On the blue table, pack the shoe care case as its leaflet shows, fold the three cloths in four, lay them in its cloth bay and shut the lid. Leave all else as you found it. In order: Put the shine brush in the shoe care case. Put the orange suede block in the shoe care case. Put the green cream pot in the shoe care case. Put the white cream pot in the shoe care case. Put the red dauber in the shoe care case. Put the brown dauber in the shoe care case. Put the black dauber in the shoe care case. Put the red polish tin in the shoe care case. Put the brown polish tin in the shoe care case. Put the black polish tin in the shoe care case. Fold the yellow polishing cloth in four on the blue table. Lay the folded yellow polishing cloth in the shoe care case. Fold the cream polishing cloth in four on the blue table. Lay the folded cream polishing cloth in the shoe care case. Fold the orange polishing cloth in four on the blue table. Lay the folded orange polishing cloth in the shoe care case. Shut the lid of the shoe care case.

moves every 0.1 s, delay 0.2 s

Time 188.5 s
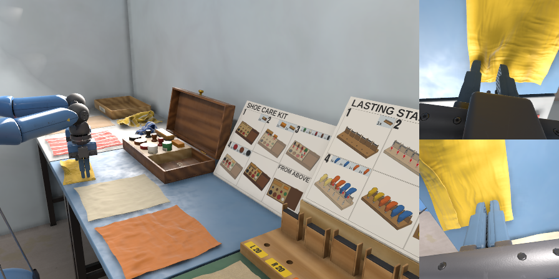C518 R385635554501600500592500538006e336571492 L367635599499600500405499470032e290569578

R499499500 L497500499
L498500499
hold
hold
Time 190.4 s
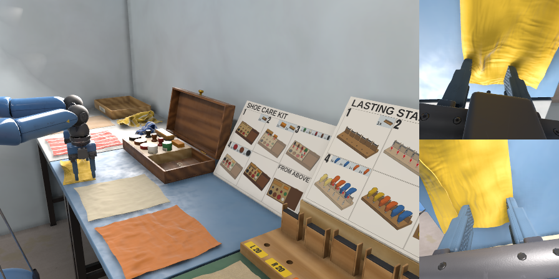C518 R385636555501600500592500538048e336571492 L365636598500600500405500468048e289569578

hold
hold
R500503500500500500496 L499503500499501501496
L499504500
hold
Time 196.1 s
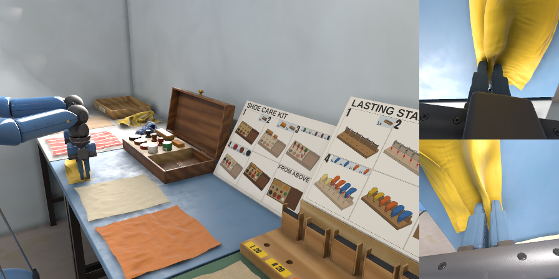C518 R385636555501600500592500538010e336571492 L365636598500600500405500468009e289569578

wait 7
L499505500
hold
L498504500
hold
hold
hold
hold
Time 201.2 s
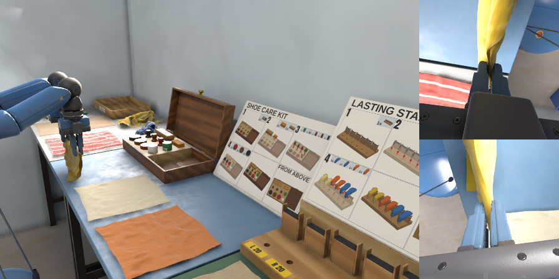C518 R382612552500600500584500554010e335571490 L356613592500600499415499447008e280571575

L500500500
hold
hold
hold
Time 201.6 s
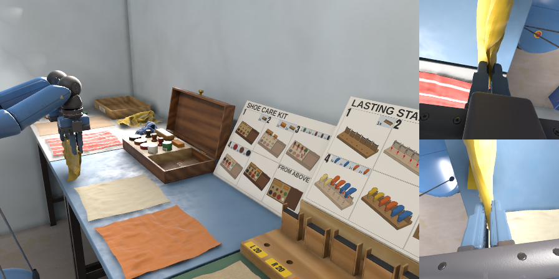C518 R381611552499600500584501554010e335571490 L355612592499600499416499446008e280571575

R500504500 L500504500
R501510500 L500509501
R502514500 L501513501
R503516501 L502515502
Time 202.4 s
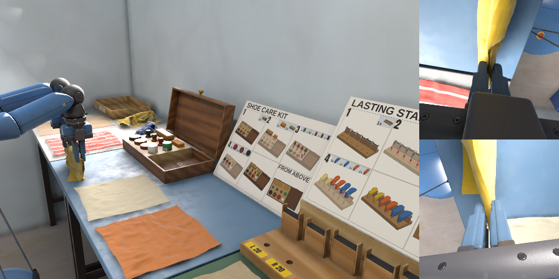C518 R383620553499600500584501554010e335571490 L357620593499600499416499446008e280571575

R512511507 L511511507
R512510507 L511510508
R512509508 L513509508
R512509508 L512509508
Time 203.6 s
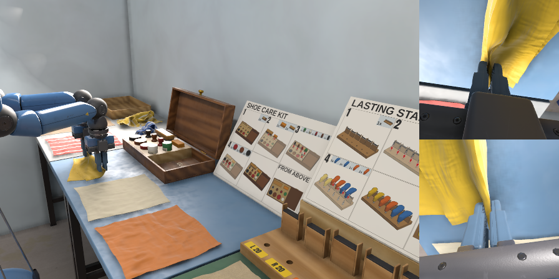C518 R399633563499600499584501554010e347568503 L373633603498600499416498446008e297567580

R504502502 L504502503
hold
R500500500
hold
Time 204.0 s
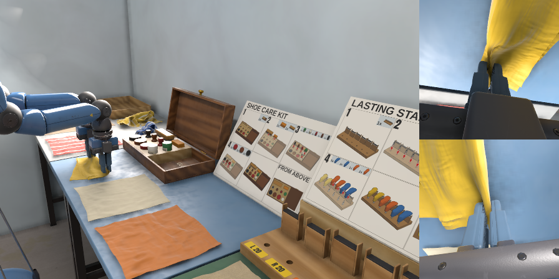C518 R401634564499600500584501554010e349566505 L375634605498600499416498446008e300566582

hold
R498497499500501500500 L499498499500501500500
R494493498500502500500 L497496499500502499500
R491491496500503500500 L495495499500504499500
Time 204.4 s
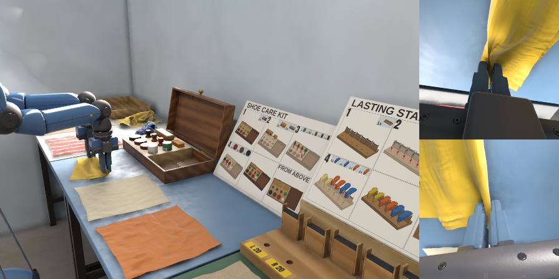C518 R401634564499600500584501554010e349566505 L375634605498600499416498447008e300566582

R490490495500505500500 L494493499500504500500
R489489495500505500500 L495492498500505500500
R489489495500505500500 L494493498500505500500
R488490495500504500500 L494494498500504500500
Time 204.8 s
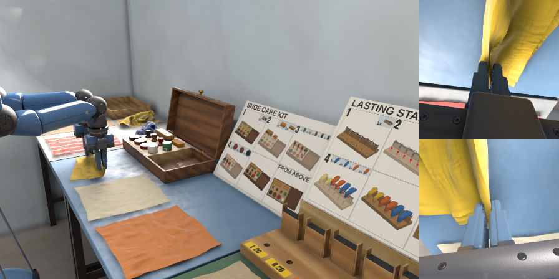C518 R398630563499600500587501549010e347567503 L373632604499600499413499451008e298567581

R489489495500504500500 L494493499500504500500
R489489495500504500500 L493493498500504500500
R489489496500503500500 L493493498500503500500
R488489495500503500500 L494493498500503500500
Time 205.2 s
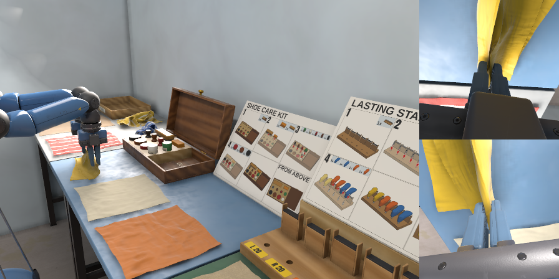C518 R393625561500600500590500543010e343569499 L371629603499600499409499457008e295568580

R488489495500503500500 L494493498500503500500
R488491495500503500500 L493494498500503500500
R487492495500503500500 L493494498500503500500
R486493495500503500500 L493494498500503500500
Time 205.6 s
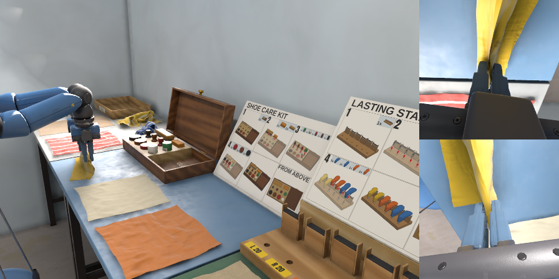C518 R387621559500600500592500539010e340570496 L368626602499600499408499462008e292569579

R485495494500503500500 L494494498500503500500
R485496494500503500500 L494495498500503500500
R485497494500503500500 L494496498500502500500
R487498495 L495497499500502500500
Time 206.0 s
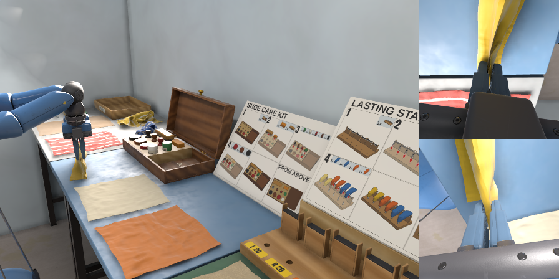C518 R381618556500600500594500534010e336571492 L365623602499600499406499466008e289569579

R489499495500501501500 L496497500500502500500
R491499496500502501500 L496498500
R492500497 L497498499500501500500
R495500498
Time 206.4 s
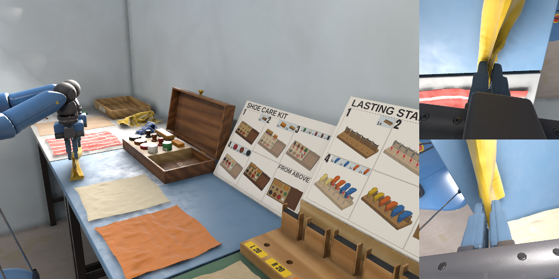C518 R376617554500600501595500531010e333571488 L363622601500600499405499469008e287570578

hold
hold
hold
hold
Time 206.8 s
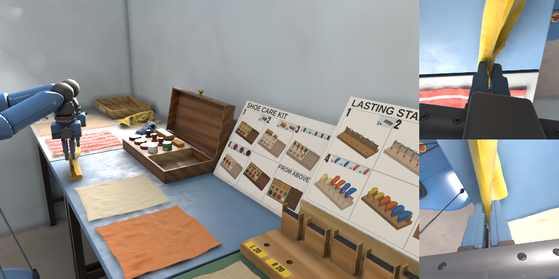C518 R374617553500600500595500530010e332571487 L362622601500600499405499470008e286570578

R501503500 L500502501
R502507500 L501504501
R503509501 L503505501
R504510502 L504506501
R506510502 L505507502
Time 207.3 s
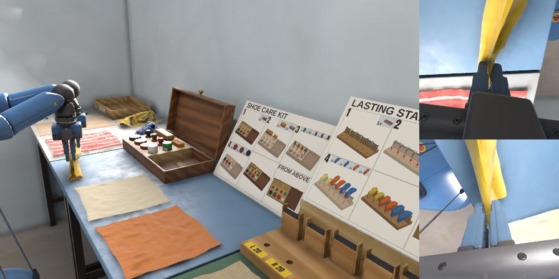C518 R374619553499600500595500531010e332571487 L362623601500600499405499470008e287570578

R507510502 L506507502
R508509502 L507506502
R509508502 L508506502
R510508503 L507506502
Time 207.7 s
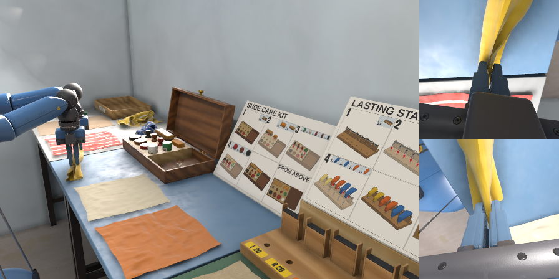C518 R377623554499600500595500530010e333571488 L364626602499600499405499470008e289569578

R510508503 L507506502
R509507503 L508506502
R509507503 L508506502
R510507503 L507506502
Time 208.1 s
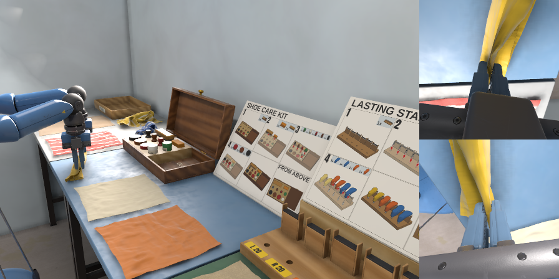C518 R381627556499600500595500530010e335571491 L368628603499600499405499470008e292569579

R510507503 L508505502
R510507503 L508505503
R510506504 L508506503
R509505503 L507505502
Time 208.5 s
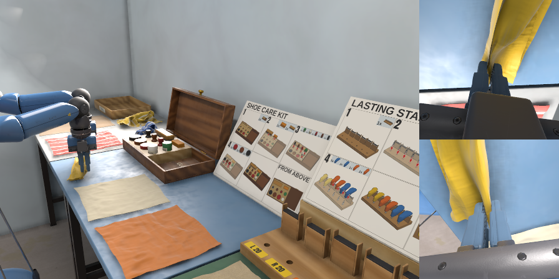C518 R385630557499600500595501530010e337570493 L371631604499600499405499470008e296567580

R508505502 L507504502
R508504502 L506503501
R507503502 L505502501
R503502501
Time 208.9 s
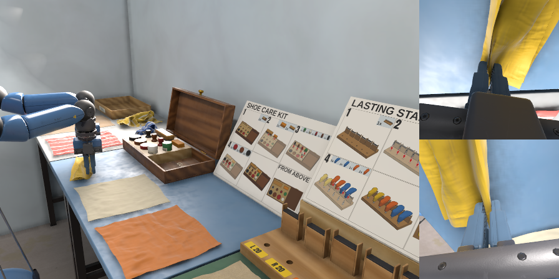C518 R390633558499600500595500531010e340570496 L375634605499600499405499470008e299566582

hold
L499500500
hold
hold
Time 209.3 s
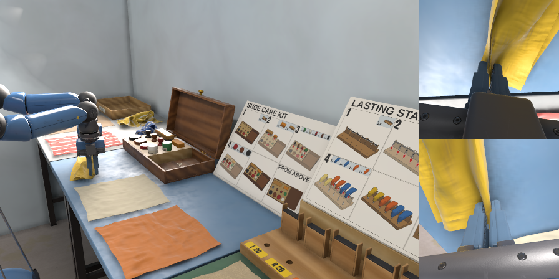C518 R391634559499600500595500530010e341570497 L376634605499600499405499470008e301566582

R500500500499500499500 L500502500500500501500
R500501500 L500504500500500502500
L500504500
R501501500 L500503500
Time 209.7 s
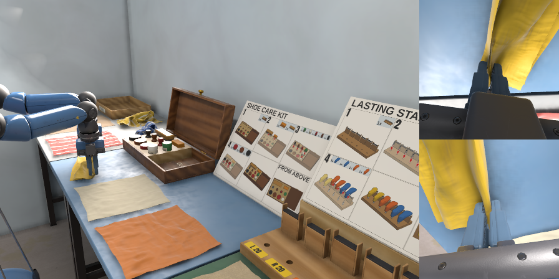C518 R391634559500600500595500530010e341570497 L376635605499600499405499470008e301566582

R500501500 L500503500
R500501500500500500510 L500503500501500500510
R501501501500500500509 L501502501
R503501501500500500514 L502502501500500500515
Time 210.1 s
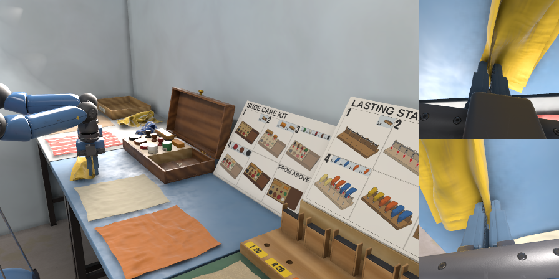C518 R391635559500600500595500530010e341569497 L376636605498600499405498470008e302565582

R504500501 L503502502
R503500501500500500519 L503502502500500500518
R503500501 L502501501
R503499501500500500506 L502501500500500500505
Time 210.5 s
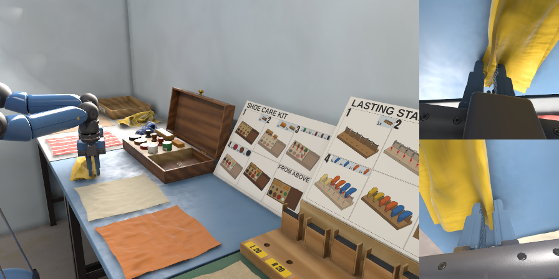C518 R392635559500600500595500530019e342569498 L377636606498600500405498470023e303565583

R504499502 L503501501
R506500502 L503501501500500500505
R508500502 L504501501
R508500502 L504501501500500500506
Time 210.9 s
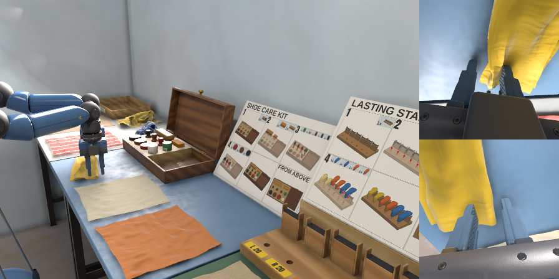C518 R394635560500600500595500530035e343569499 L378636606498600500405498470034e304564583

R507500502 L503501501
R505500502500500500503 L503501501500500500505
R505499502 L503501502
R505499502 L503501501500500499505
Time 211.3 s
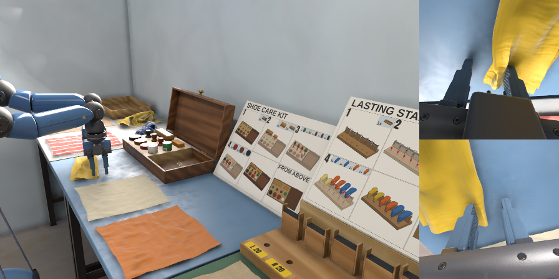C518 R397635560500600500595500530035e345568501 L380636606497600500405497470046e306563583

R506500502 L503501501
R506500502 L503501501500500500506
R506500502 L504501502
R505500502 L503501501
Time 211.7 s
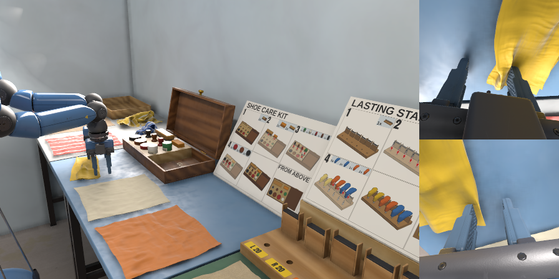C518 R399635561500600500595500530038e347568502 L381636607498600500405498470056e307563584

R503500501
hold
hold
hold
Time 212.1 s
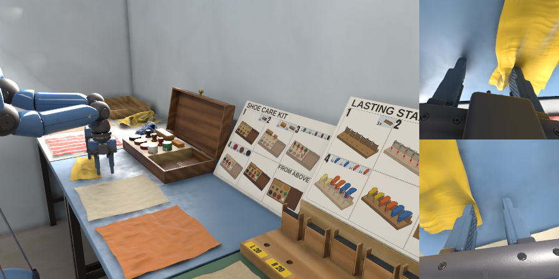C518 R401635562500600500595500530038e348567503 L382636607497600500405497470062e309562584

hold
R500494500 L501495500
R500487500 L500488500
R499482500500499500500 L499482501500499499500
R498480500500497500500 L498479501500497499500
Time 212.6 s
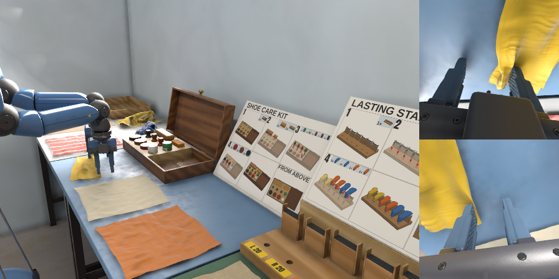C518 R401633562500600500595500530038e348567503 L382635607497600500405497470062e309562584

R496479501500495500500 L496478502500495499500
R493479501500494500500 L493478504500494500500
R490481502500494500500 L490480505500494500500
R488483503500495500500 L488481506501494499500
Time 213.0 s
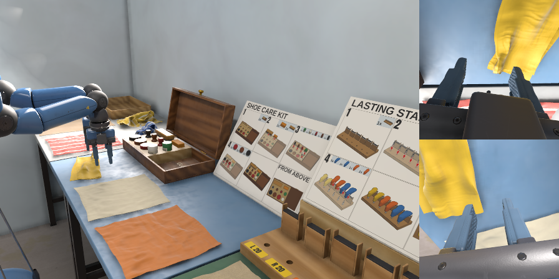C518 R400624562501600500593499536038e347567503 L381626608499600500406499465062e306563584

R487485503499495500500 L488483507501495499500
R487487502499496501500 L487486507500496500500
R488490502500496501500 L488489506500497500500
R490492502500497500500 L489491506500497500500
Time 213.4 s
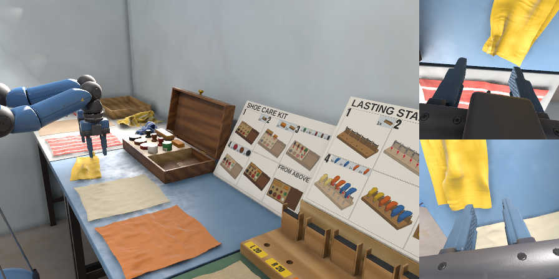C518 R395617563501600500590499543038e345568502 L376618611500600500410500457062e301565584

R494496501500498500500 L494495504
L498498501
R500500500
hold
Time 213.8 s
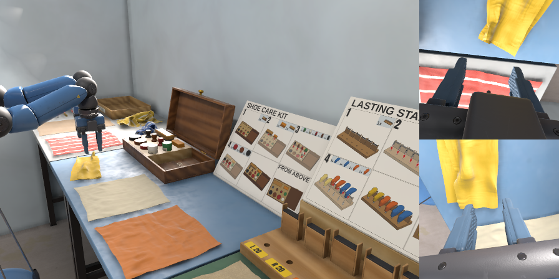C518 R391614564500600500588500547038e344568501 L372615613500600500411500454062e298566584

hold
hold
R493500498500501500500 L495500498500501500497
R486501495500503500500 L490501496500502500494
R481503493500503500500 L485502495500503500500
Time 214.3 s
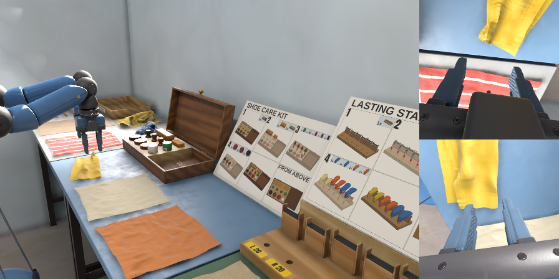C518 R391614564500600500589500547038e344568502 L372615613500600500411500454062e298566584

R478504492500504500500 L483503495500504500490
R476505492500505500500 L482506494500504500500
R477507492501505500500 L482508494500504500495
R478510492501505500500 L483510495500505500500
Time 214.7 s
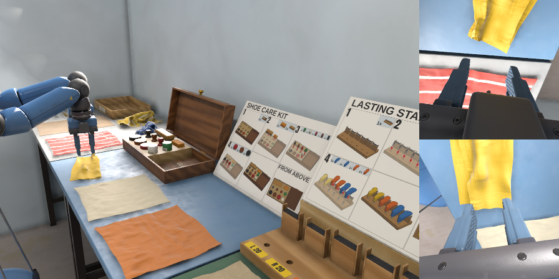C518 R384616561500600499591500542038e339570497 L366615611500600500409500458052e293568582

R479513492500505500500 L484512495500506500494
R481515493500506500500 L485514495500506500500
R483518494500507500500 L487517496500506500495
R488520496500507500500 L491520497500507500500
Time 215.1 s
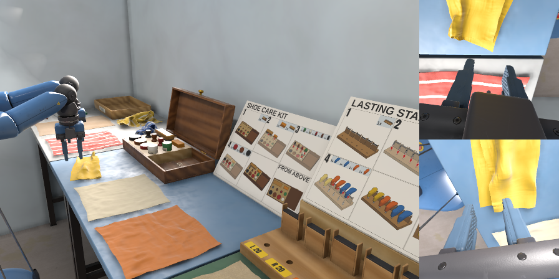C518 R374620558501600500594499535038e333571490 L359620608500600500406500465041e285570579

R494521498500506501500 L496521498500506500500
R498518499 L499519499
R500515499 L500516500
R500513500 L500512500
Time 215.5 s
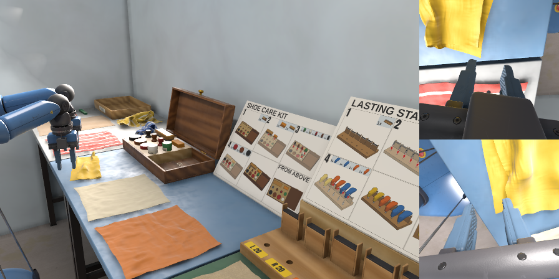C518 R369628556500600500597500525038e331571486 L355628607500600500403500474036e281571577

R500510500 L500509500500500500500
R499505500
L500501500
hold
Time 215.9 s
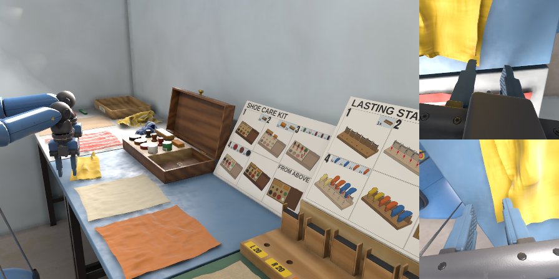C518 R369634556500600500597500525038e331571486 L355634607500600500403500475036e281571577

hold
hold
R501502499 L499502500
R501503499 L499504500
R502502500 L501503498
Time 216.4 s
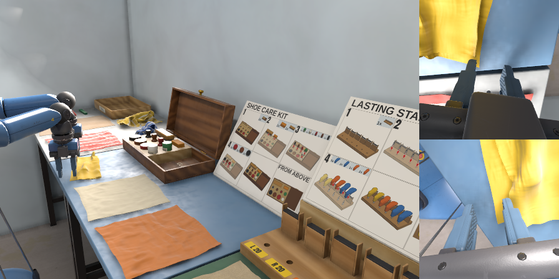C518 R368635556500600500597500525038e331571486 L355635607500600500403500475036e281571577

R504501501 L503500496500501500500
R504500501 L504499495
R504499501 L504500495
R504499501 L504500494
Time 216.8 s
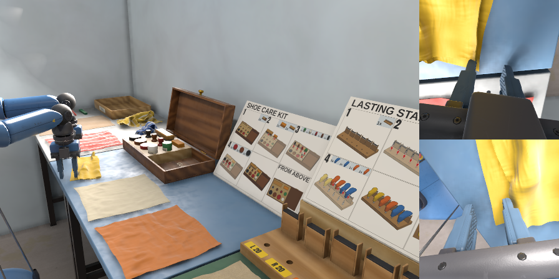C518 R370636556500600500597500525038e331571486 L355636606500600500403500476036e281571577

R505500502 L504500494
R505500502 L503500495
R505500501 L503500496
R505500501 L504500497
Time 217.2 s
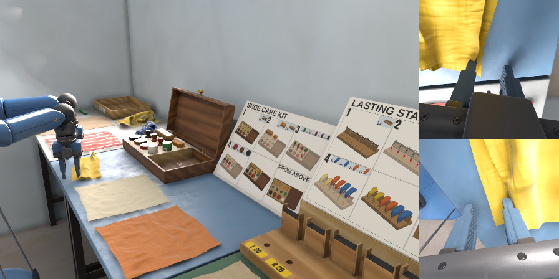C518 R372636557500600500597500525038e332571487 L357636604500600500403500476036e282571577

R506500502 L505499497
R506499502 L506499498
R506499501 L506500499
R505500501 L506500500
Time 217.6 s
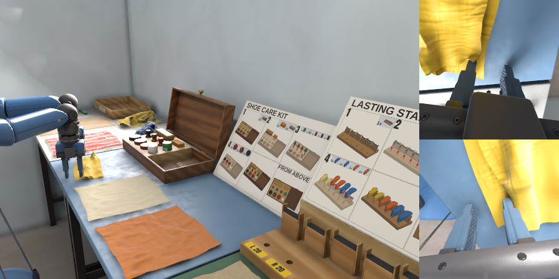C518 R374636557500600500597500525038e333571489 L359636602500600500403500476036e283570577

R505500501 L506500500
R504500501 L506500500
R504500501 L507499501
R504500501 L506499502
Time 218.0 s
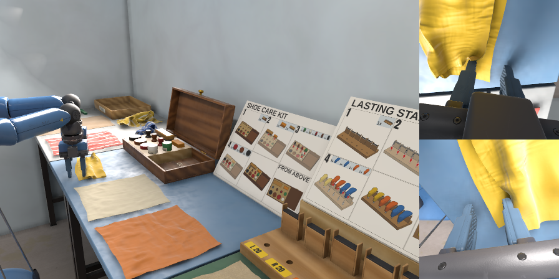C518 R377636558500600500597500525038e334571490 L362636602500600500403500476036e286570578

R504499501 L505500502
R504499501 L506500502
R504500501 L506499502
R503500501 L506499502
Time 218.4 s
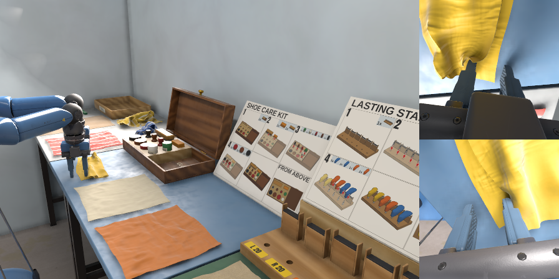C518 R378636558500600500597500525038e335571491 L364636603500600500403500476036e288569578

R503500501 L505500502
R503500501 L505500503
R503499501 L505500503
hold
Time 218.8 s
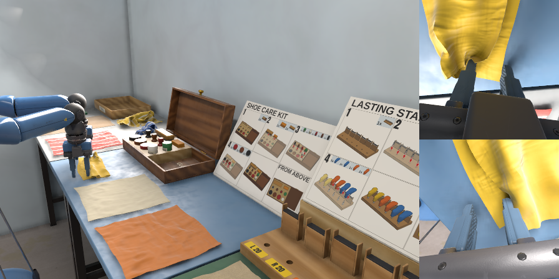C518 R380636559500600500597500525038e336571492 L367636604500600500403500476036e291569579

R501500500
L500500500
hold
R500499500500500499494
R500500500500499499500 L500499500
